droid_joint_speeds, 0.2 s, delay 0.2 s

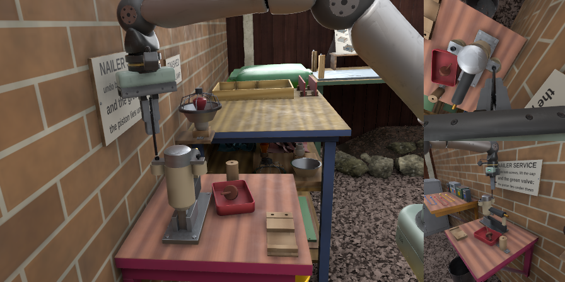R joints -8 38 -18 60 11 84 50, 658 -22 247, 0 0 -100, 85 53 0, 4. Torso joints 383. Camera 429 643 441, 15 -94 -32, -99 -13 -6

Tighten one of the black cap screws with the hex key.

[-0.13, -0.01, -0.21, 0.13, 0.11, -0.10, 0.93, 1.00, 0.000]
